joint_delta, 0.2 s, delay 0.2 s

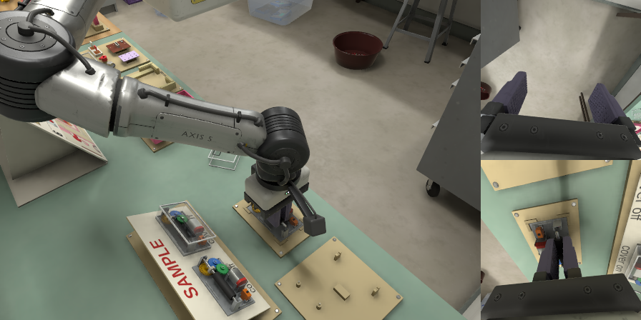R joints 89 44 -111 99 86 -68 56, 523 -238 49, 0 0 -100, 0 -100 0, 11. L joints 87 46 -74 71 84 -103 24, 625 384 253, 0 0 -100, 0 -100 0, 94. Torso joints 305. Camera 786 -500 571, -56 41 -72, 62 79 -3

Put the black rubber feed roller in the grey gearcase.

R495503496511469515519489
